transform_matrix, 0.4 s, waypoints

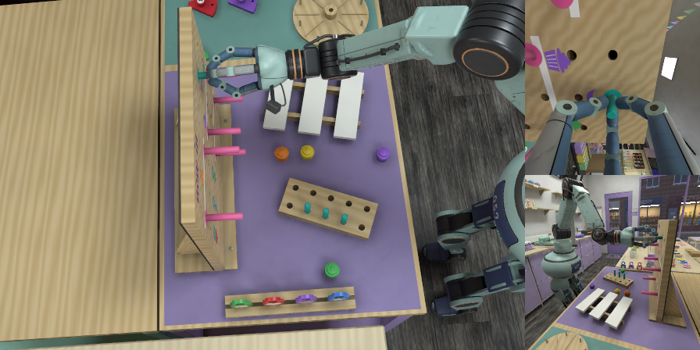R 696 -259 360, 100 3 -2, 3 -50 86, 11, tips 0 -15 144, 12 7 144, -11 6 144. Base. Camera 572 342 1368, 3 -35 -94, -100 6 -6
matrix: -0.011 0.032 0.999 0.696 0.865 -0.501 0.025 -0.259 0.502 0.865 -0.022 0.360; gripper: 0.011; thumb: 0.000 -0.015 0.144; index: 0.012 0.007 0.144; middle: -0.011 0.006 0.144
base: 0.000 0.000 0.000

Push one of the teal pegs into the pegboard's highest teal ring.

matrix: -0.010 0.033 0.999 0.690 0.864 -0.502 0.025 -0.258 0.503 0.864 -0.024 0.360; gripper: 0.013; middle: -0.011 0.007 0.144
